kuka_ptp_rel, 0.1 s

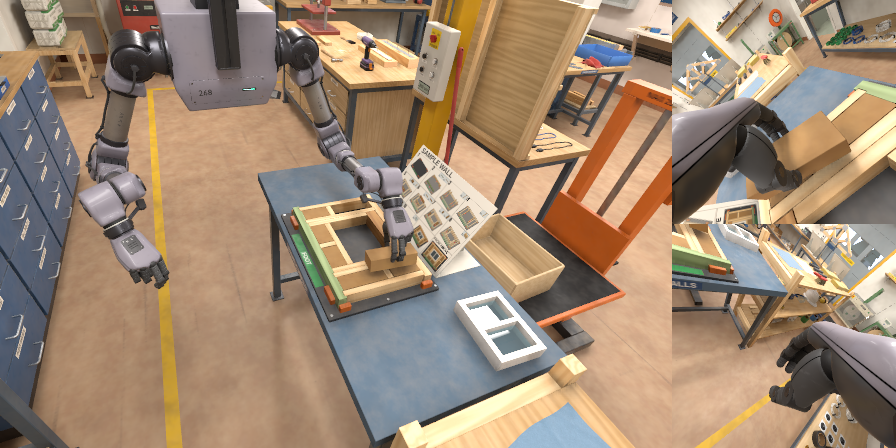R joints -11 24 127 35 -77 -14, 401 -291 161, -1 0 -100, 86 50 0, 29, tips 15 25 124, 22 69 126, 5 68 125, -11 40 66, -27 38 60. L joints -3 22 105 24 -57 -5, 495 365 115, 13 2 -99, -98 17 -13, 50, tips 15 -13 124, 23 -79 125, 5 -79 125, -12 -43 56, -28 -40 50. Torso joints 615. Base. Camera 1145 -191 894, -68 37 -64, 42 91 8

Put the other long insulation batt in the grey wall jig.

R: PTP_REL {A1 0.55, A2 -0.13, A3 -0.30, A4 0.02, A5 -0.18, A6 -0.14}
R: GRIP(28.6)
L: PTP_REL {A1 0.53, A2 -0.19, A3 -0.33, A4 -0.03, A5 -0.10, A6 -0.19}
L: GRIP(34.9)
SET_base({forward -27.6, left -0.6, turn_left 0.67})
